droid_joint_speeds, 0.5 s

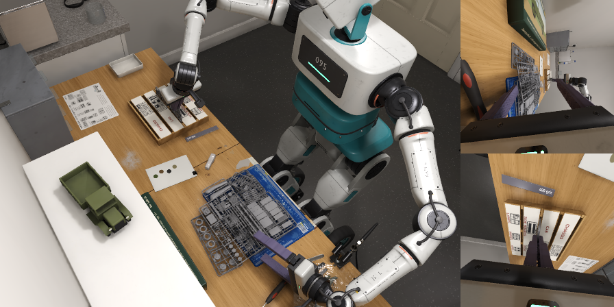R joints 102 41 -115 98 -98 93 -39, 480 -324 82, 1 -43 -90, 100 8 -3, 3. L joints 52 63 -72 63 -18 74 -15, 512 291 84, 22 -94 -27, 13 -24 96, 105. Torso joints 288. Base. Camera 856 643 1127, -33 -52 -79, -86 51 2

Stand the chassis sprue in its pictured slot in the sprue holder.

[-0.04, 0.00, 0.00, -0.01, -0.01, -0.04, 0.01, 1.00, -0.02, -0.07, 0.00, 0.05, -0.02, -0.11, 0.02, 0.18, 0.000, 0.000, 0.000, 0.000]
